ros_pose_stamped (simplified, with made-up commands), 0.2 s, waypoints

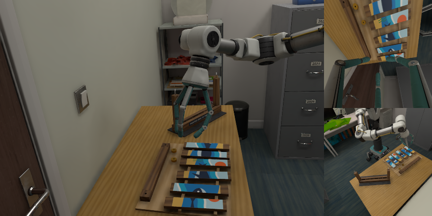R 637 -166 199, 27 30 -91, -58 81 9, 58, tips 0 -36 200, 31 18 200, -31 18 200. Base. Camera 679 574 595, 3 -92 -38, -100 0 -8
pose: {position: {x: 0.6369, y: -0.1664, z: 0.1987}, orientation: {x: -0.290, y: 0.934, z: 0.103, w: 0.179}}
gripper: {position: 0.0584}
thumb: {thumb_x: 0.0000, thumb_y: -0.0356, thumb_z: 0.1997}
index: {index_x: 0.0308, index_y: 0.0178, index_z: 0.1998}
middle: {middle_x: -0.0308, middle_y: 0.0178, middle_z: 0.1998}
base: {forward: 0.0000, left: 0.0000, turn_left: 0.000}

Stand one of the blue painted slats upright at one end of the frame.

pose: {position: {x: 0.6513, y: -0.1563, z: 0.1907}, orientation: {x: -0.381, y: 0.908, z: 0.042, w: 0.169}}
gripper: {position: 0.0589}
thumb: {thumb_x: 0.0000, thumb_y: -0.0358, thumb_z: 0.1998}
index: {index_x: 0.0310, index_y: 0.0181, index_z: 0.1998}
middle: {middle_x: -0.0310, middle_y: 0.0181, middle_z: 0.1998}
